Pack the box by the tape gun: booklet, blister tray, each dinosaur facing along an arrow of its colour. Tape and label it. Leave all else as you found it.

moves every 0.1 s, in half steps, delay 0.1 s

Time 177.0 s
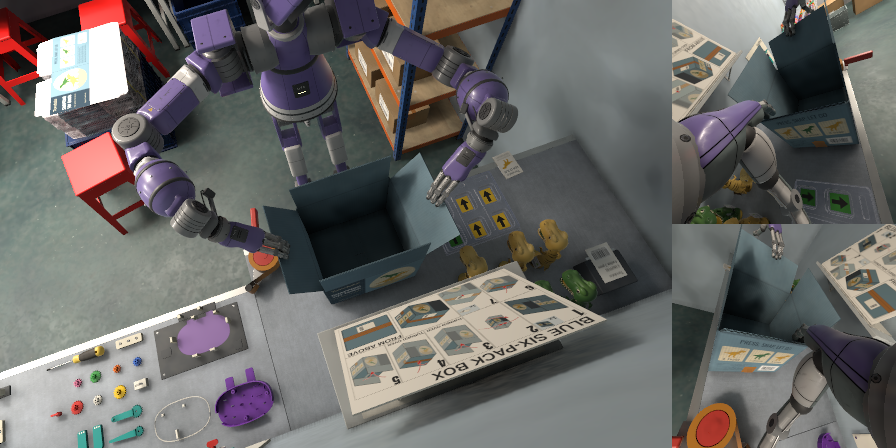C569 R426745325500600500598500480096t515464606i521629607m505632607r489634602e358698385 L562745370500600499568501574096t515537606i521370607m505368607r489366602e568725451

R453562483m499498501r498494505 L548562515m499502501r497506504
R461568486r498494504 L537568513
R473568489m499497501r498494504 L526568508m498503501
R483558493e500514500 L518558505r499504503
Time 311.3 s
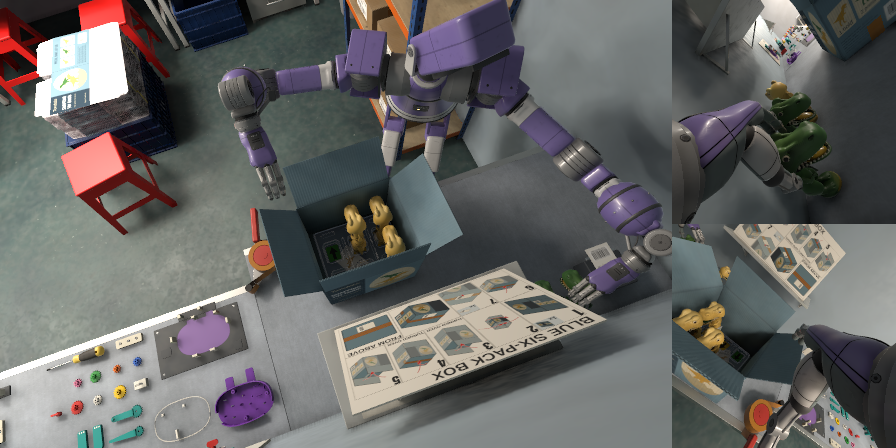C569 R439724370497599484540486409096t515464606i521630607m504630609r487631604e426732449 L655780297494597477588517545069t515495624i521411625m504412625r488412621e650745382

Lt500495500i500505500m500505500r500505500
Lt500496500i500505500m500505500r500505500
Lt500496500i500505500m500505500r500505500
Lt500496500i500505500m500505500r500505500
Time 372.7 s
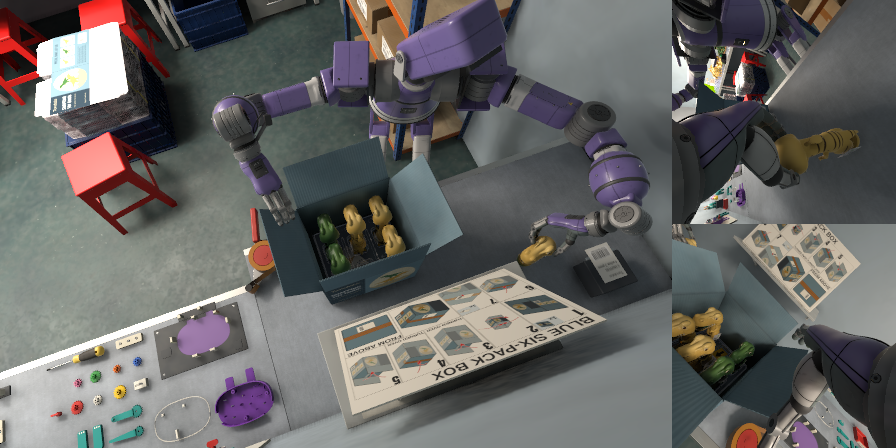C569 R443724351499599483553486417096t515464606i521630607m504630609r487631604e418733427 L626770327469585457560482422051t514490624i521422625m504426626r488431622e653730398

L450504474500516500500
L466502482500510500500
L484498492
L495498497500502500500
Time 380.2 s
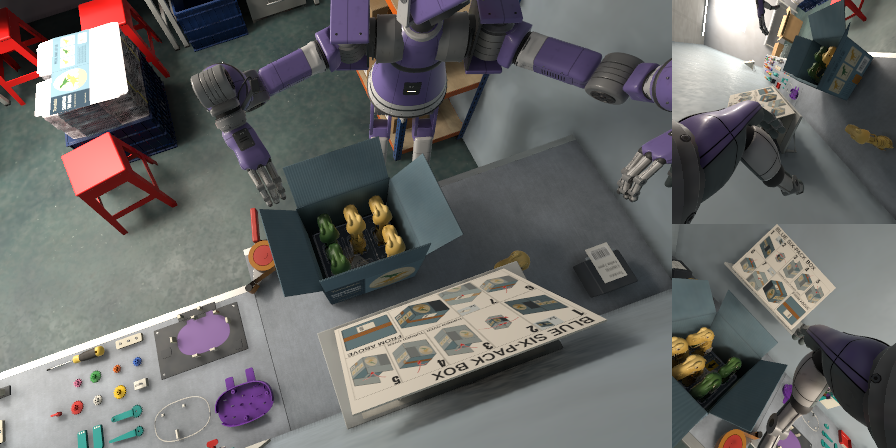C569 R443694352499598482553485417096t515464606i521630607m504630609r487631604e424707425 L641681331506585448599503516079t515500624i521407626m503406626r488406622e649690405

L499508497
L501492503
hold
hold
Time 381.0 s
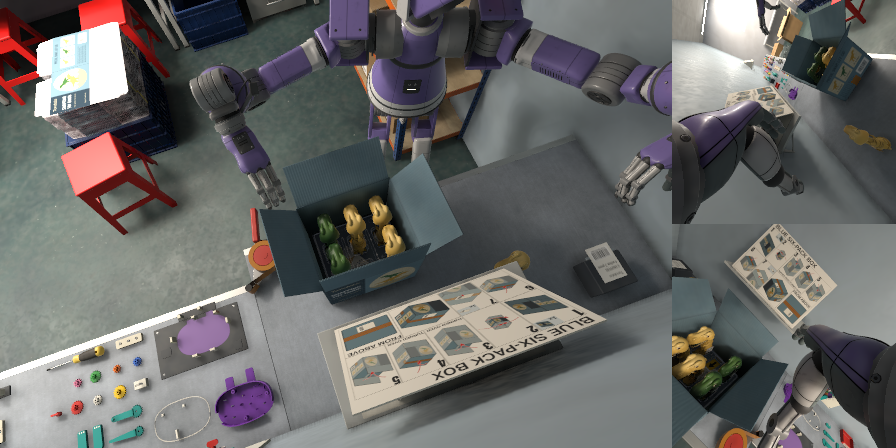C569 R442695351499599483554486417096t515464606i521630607m504630609r487631604e423707424 L640683330506586450599503517079t515500624i521407626m503406626r488406622e646691404

B510473501
B511469502
B511467502
B512466502
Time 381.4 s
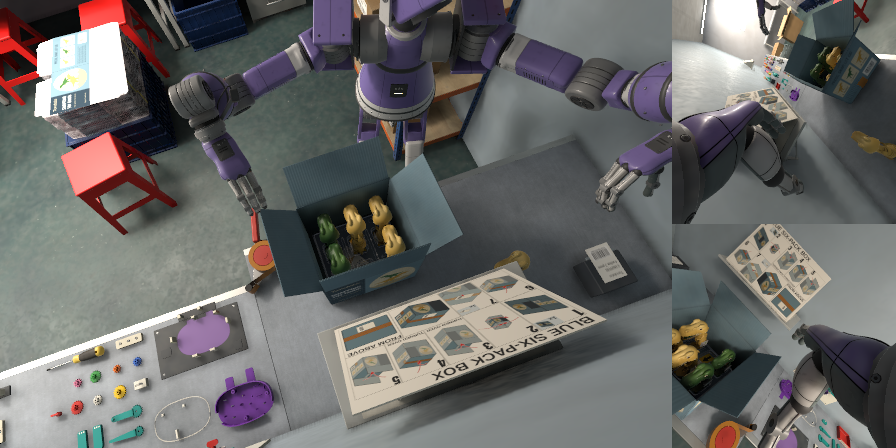C569 R431696347500599483554486417096t515464606i521630607m504630609r487631604e412707420 L629683327506586450599503517079t515500624i521407626m503406626r488406622e635691401

B511468502
B511470502
B509475501
B507479501
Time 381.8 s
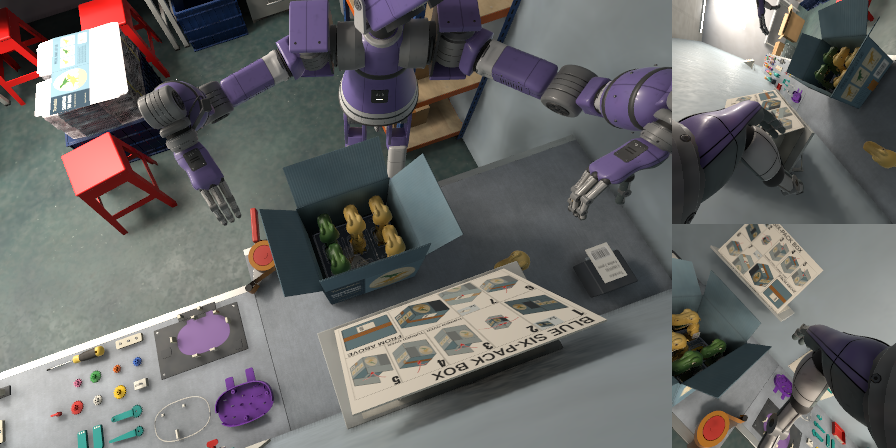C569 R417696342500599483554486417096t515464606i521630607m504630609r487631604e397707415 L614682323507586450598502518079t515500624i521407626m503406626r488406622e621691397

B505485501
B503492500
hold
L504500501500500500500
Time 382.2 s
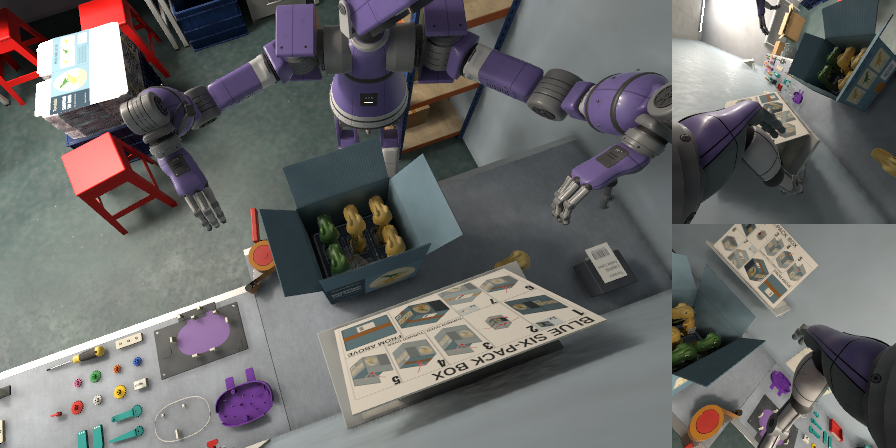C569 R410696339500599483554486417096t515464606i521630607m504630609r487631604e390707413 L607682321507586450598502518079t515500624i521407626m503406626r488406622e614691395

hold
hold
hold
L500500500
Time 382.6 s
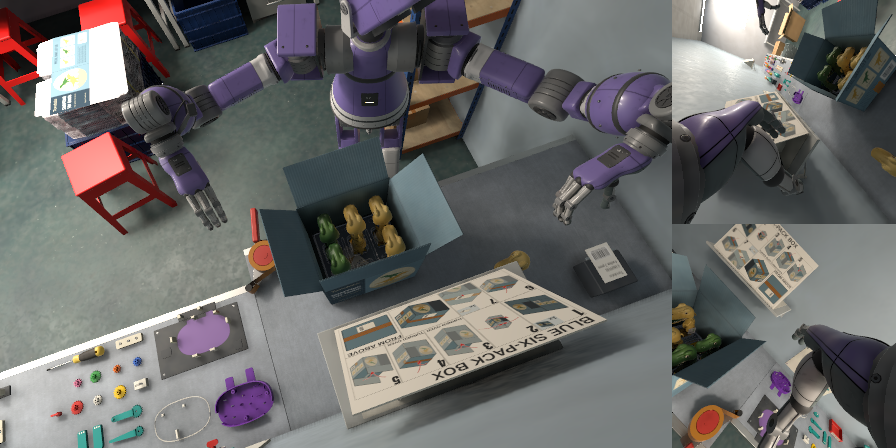C569 R411695340500599483554486417096t515464606i521630607m504630609r487631604e391707413 L608682321507586450598502518079t515500624i521407626m503406626r488406622e614691395

hold
hold
hold
hold
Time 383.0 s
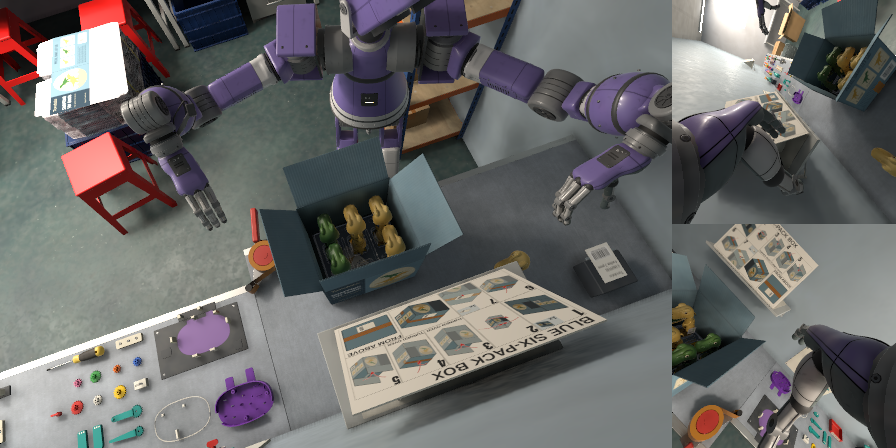C569 R410695340500599483554486417096t515464606i521630607m504630609r487631604e390707413 L608682321507586450598502518079t515500624i521407626m503406626r488406622e614691395

L499512502500492500500
L501528503499480502500
L501548506499464502500
L499564509498452503500
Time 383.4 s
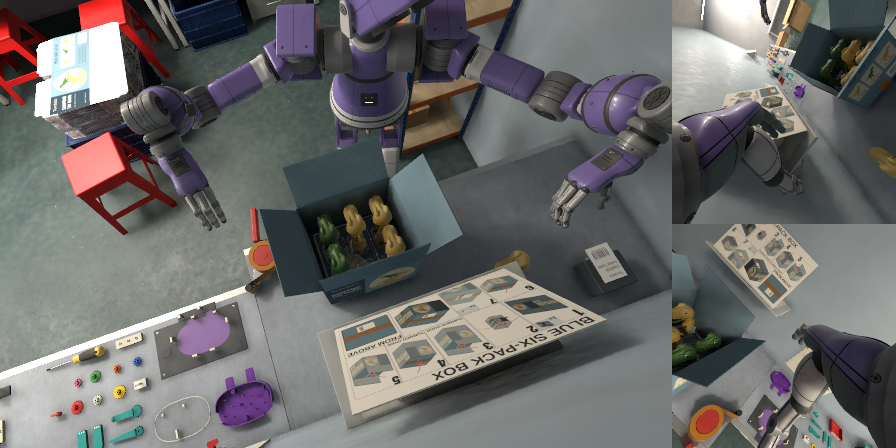C569 R410696339500599483554486417096t515464606i521630607m504630609r487631604e390707413 L608687322512586451596503528079t515500624i521407626m503406626r488406622e616694397

L496578509497444505500
L496588509497436505500
L492590504499436509500
L489596498499436512500
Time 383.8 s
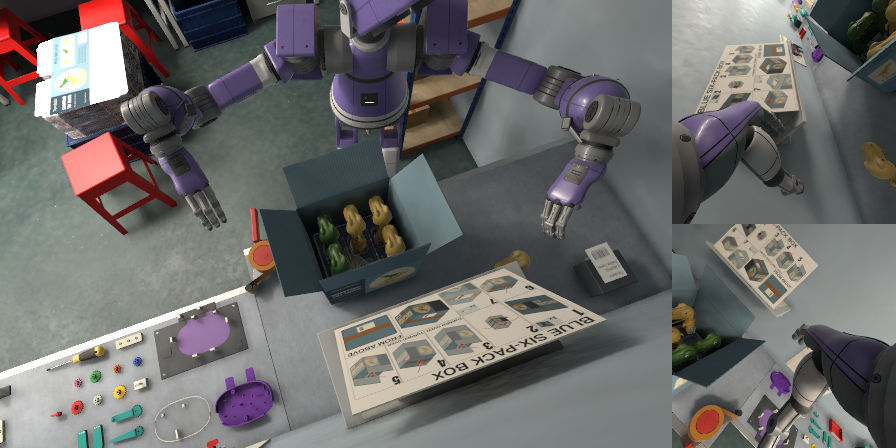C569 R410695340500599483554486417096t515464606i521630607m504630609r487631604e390707413 L609704324530586459574506567079t515500624i521407626m503406626r488406622e626706413

L488598489499438516500
L487602484500438522500
L491604482502438523500
L494606479504436519500
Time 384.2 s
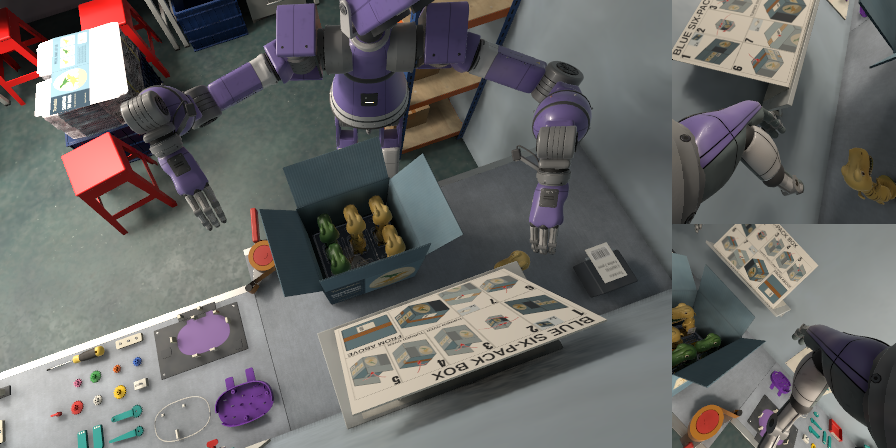C569 R410695340500599483554486417096t515464606i521630607m504630609r487631604e390707413 L606726322535590475533513593079t515500624i521407626m503406626r488406622e628711419

L500606478508436517500e472546459
L506606480511438517500
L511600483512442515500
L512588486513450513500
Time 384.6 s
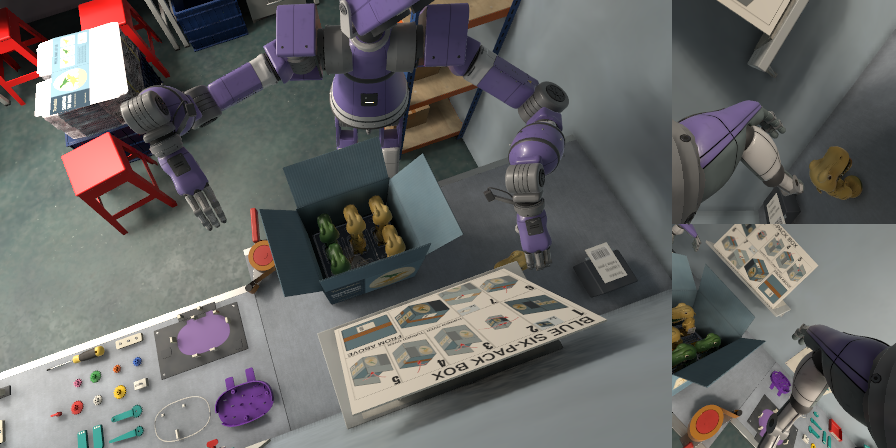C569 R410695339500599483554486417096t515464606i521630607m504630609r487631604e390707413 L606750318529596497486508599079t515500624i521407626m503406626r488406622e622722411

L509566489511462509500
L506540492507476504500
L502520497503488502500
hold
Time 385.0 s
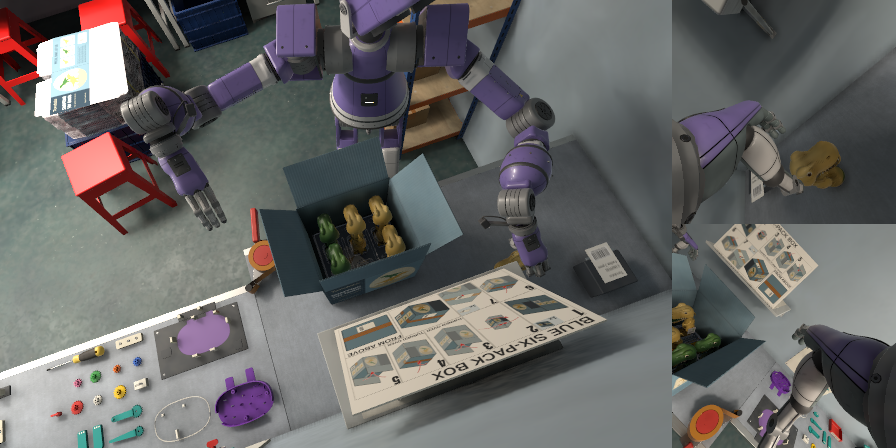C569 R410695339500599483554486417096t515464606i521630607m504630609r487631604e390707413 L608763317522597510461500592079t515500624i521407626m503406626r488406622e615728404

hold
hold
Le507486500
Le514468500
L501498498e517456499
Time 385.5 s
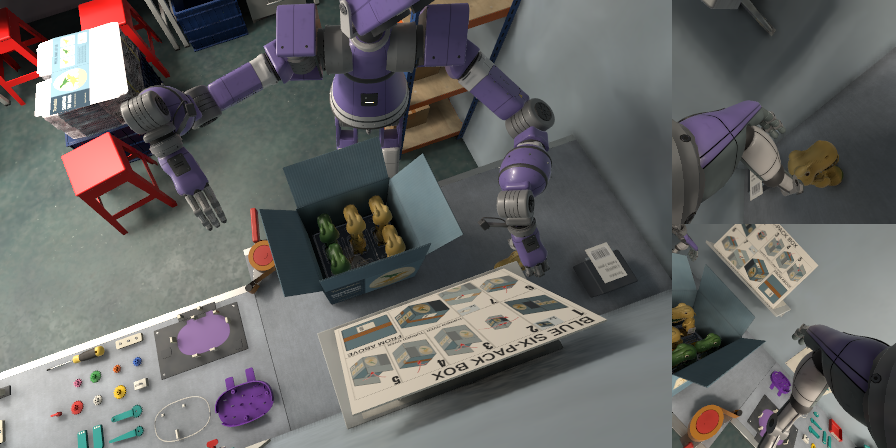C569 R410696340500599483554486417096t515464606i521630607m504630609r487631604e390707413 L608763317522597510461500592079t515500624i521407626m503406626r488406622e616728404

Le514456500
Le513456499
Le511458498
Le508460498
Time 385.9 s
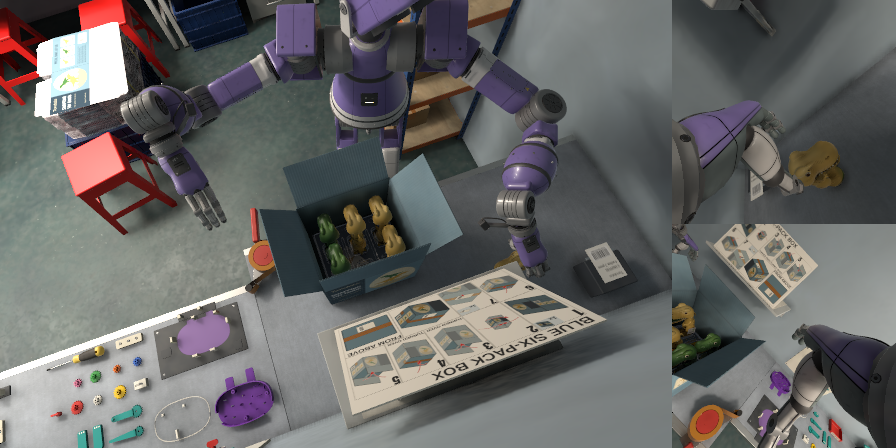C569 R410695340500599483554486417096t515464606i521630607m504630609r487631604e390707413 L608763317522597510461500592079t515500624i521407626m503406626r488406622e619718404

Le507460497
Le504462498
Le502464497
Le502462497
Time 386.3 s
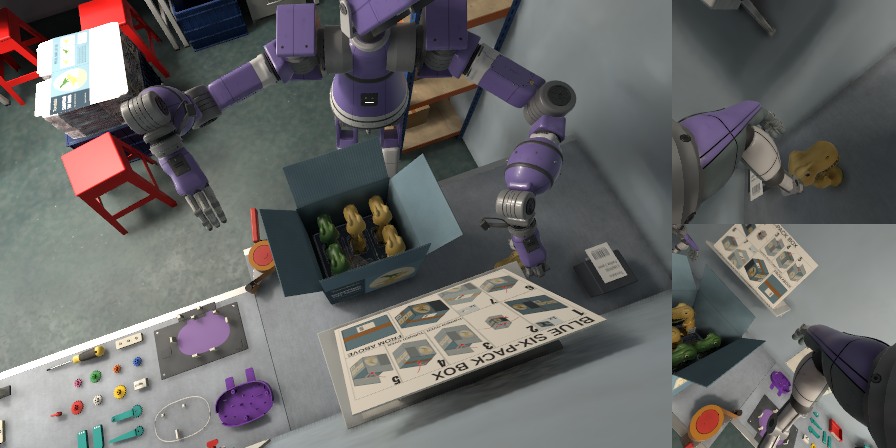C569 R410696340500599483554486417096t515464606i521630607m504630609r487631604e390707413 L608763317522597510461500592079t515500624i521407626m503406626r488406622e620710403

Le501464496
Le499464494
Le496462495
Le494462494
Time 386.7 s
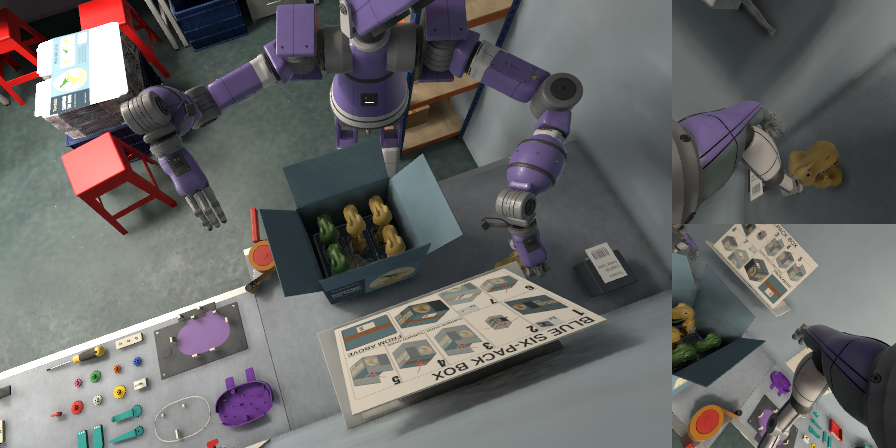C569 R410695340500599483554486417096t515464606i521630607m504630609r487631604e390707413 L608763317522597510461500592079t515500624i521407626m503406626r488406622e620702402

L500500500e493460493
Le491460492
Le488458489
Le487458491
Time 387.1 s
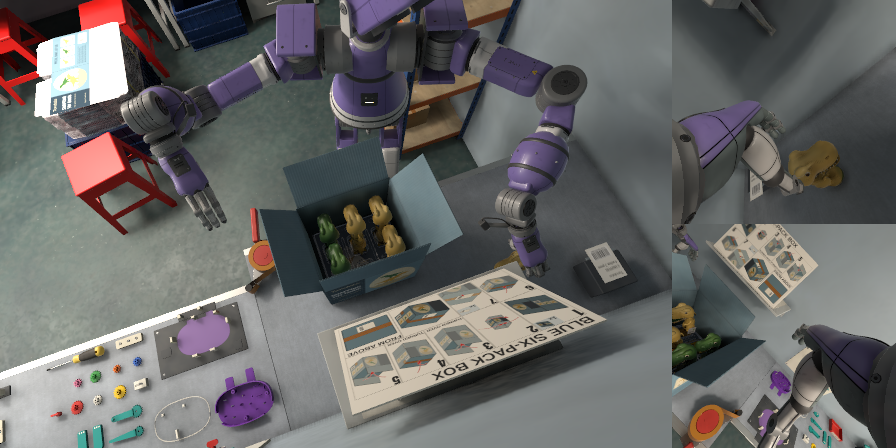C569 R410696339500599483554486417096t515464606i521630607m504630609r487631604e390707413 L608763317522597510461500592079t515500624i521407626m503406626r488406622e619693400

Le483456489
Le479454488
Le481462489
hold
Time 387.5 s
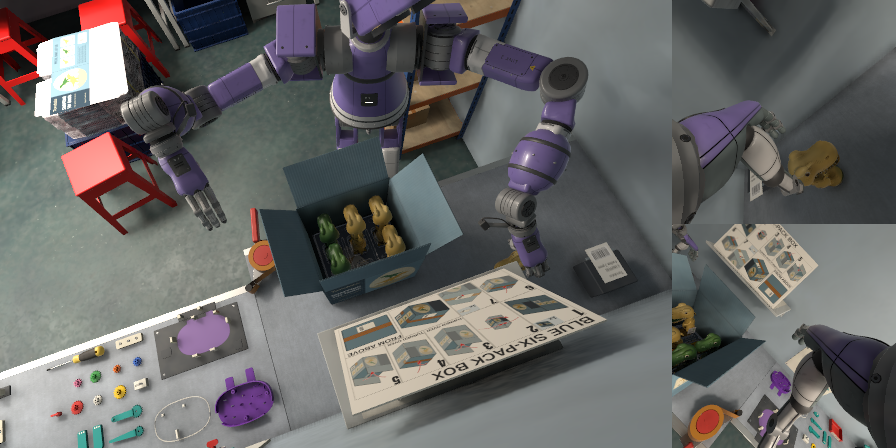C569 R410696340500599483554486417096t515464606i521630607m504630609r487631604e390707413 L608763317522597510461500592079t515500624i521407626m503406626r488406622e615684398

hold
hold
hold
L502512501e504514501
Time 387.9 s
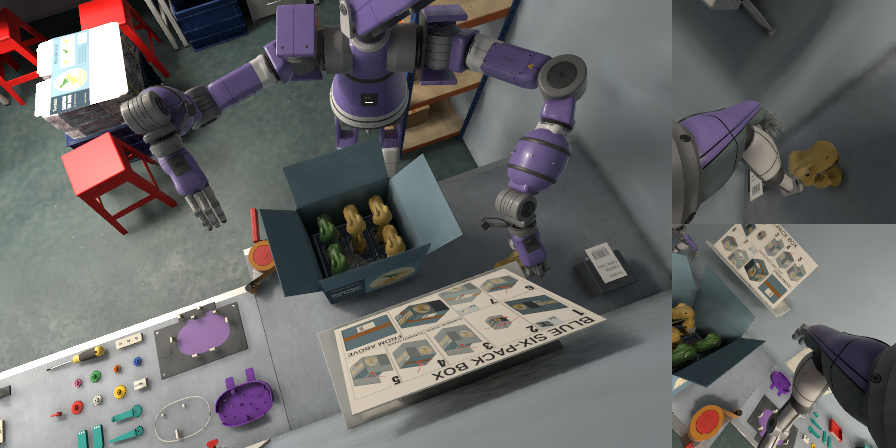C569 R410695340500599483554486417096t515464606i521630607m504630609r487631604e390707413 L608763317522597510461500592079t515500624i521407626m503406626r488406622e614681397

L506524502e509528501
L511538502e511536502
L512546501498502499500e511540502
L512548503e509540501
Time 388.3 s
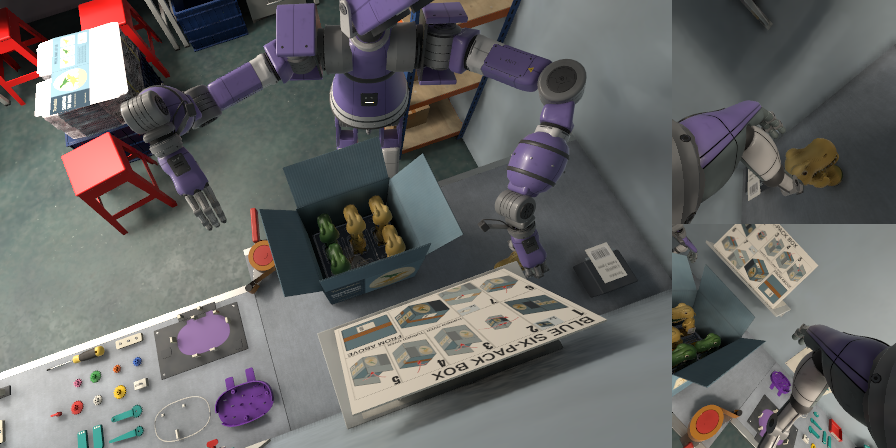C569 R410695340500599483554486417096t515464606i521630607m504630609r487631604e390707413 L609768317522597510461500592079t515500624i521407626m503406626r488406622e615686397

L509542504e508536503
L508536503e506534502
L508532503e505530503
L504518501e505522503
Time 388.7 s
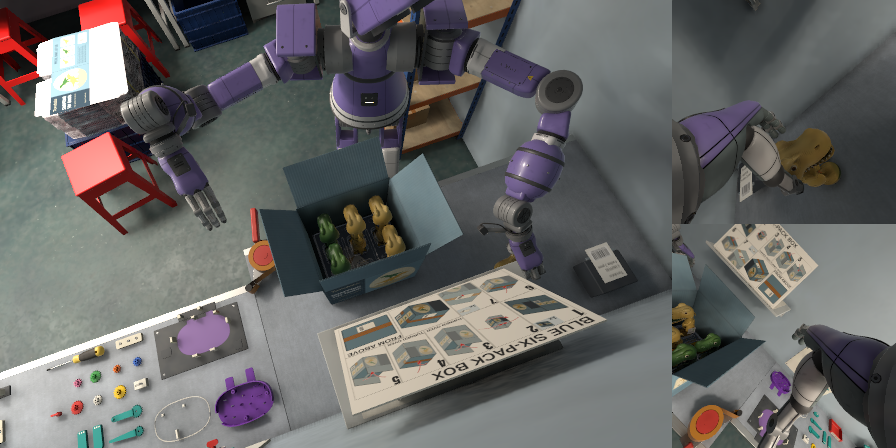C569 R410695340500599483554486417096t515464606i521630607m504630609r487631604e390707413 L612777318523597509461500592079t515500624i521407626m503406626r488406622e617694398

L502508501e503512502
Le503506502
hold
hold
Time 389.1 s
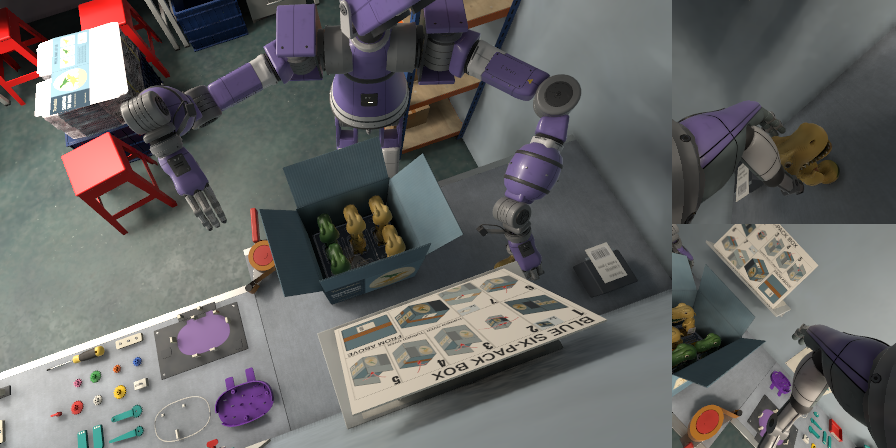C569 R410695340500599483554486417096t515464606i521630607m504630609r487631604e390707413 L612780318523597509461500592079t515500624i521407626m503406626r488406622e617698398

hold
Lt500495500i500504500m501505500r500504500
hold
Lt500495500i500504500
Lt500495500i500504500m500505500r500504500
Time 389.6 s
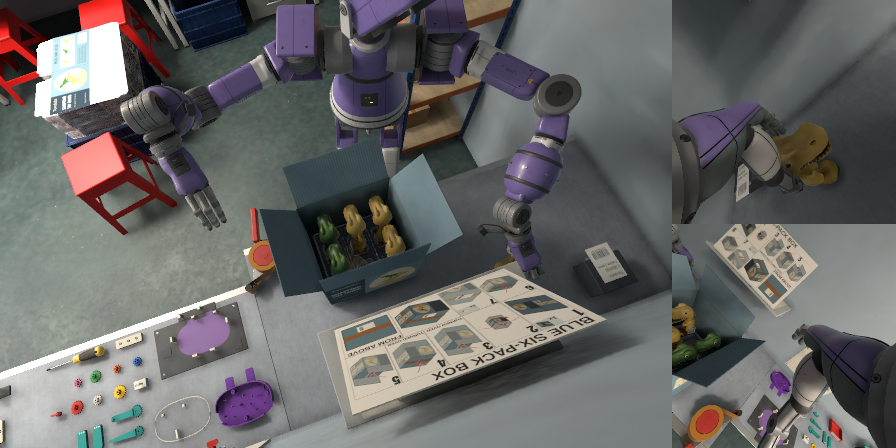C569 R410695340500599483554486417096t515464606i521630607m504630609r487631604e390707413 L612780318523597509461500592072t515497624i521410626m504410626r488409622e618698398

Li500504500m500505500
Lt500496500i500504500m500505500r500504500
Lt500496500i500504500m500505500r499504500
Lt500496500i500504500m500505500r499504500
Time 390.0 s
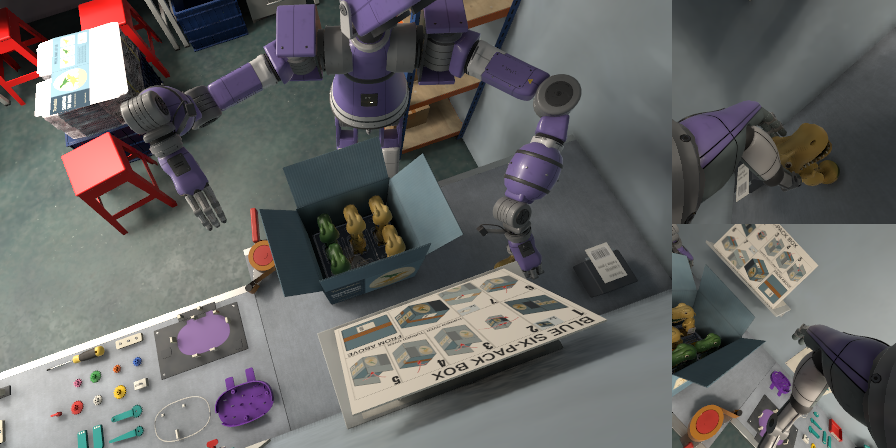C569 R410695340500599483554486417096t515464606i521630607m504630609r487631604e390707413 L612780318523597509461500592062t515492624i521414625m504415626r488413622e618698398

Lt500496500i500505500m500505500r500505500
Lt500496500i500505500m500506500r500505500
Lt500501500i500505500m500501500r500505500
Li500505500r500505500
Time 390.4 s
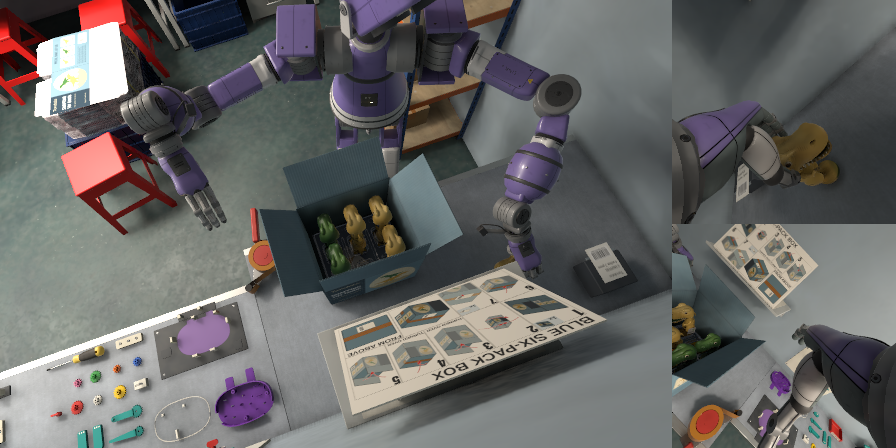C569 R410695340500599483554486417096t515464606i521630607m504630609r487631604e390707413 L612780318523597509461500592054t515489624i521420626m504420626r487418622e618698398

Li500505500r500505500
Li500505500r500506500
Li500505500r500506500
Lt500498500i500501500m500501500
